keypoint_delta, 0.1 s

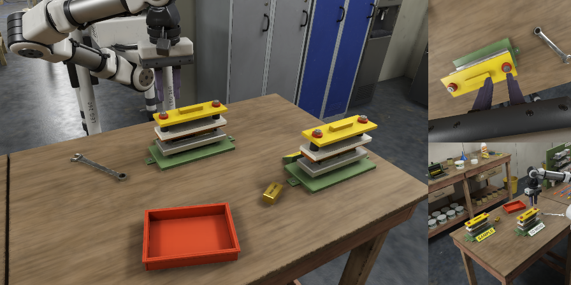R -101 309 680, 0 100 0, -94 0 -33, 26. Base. Camera 1343, 1 55 84, 100 -1 0

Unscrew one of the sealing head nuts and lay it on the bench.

R493505496502500479498500520 B500500500
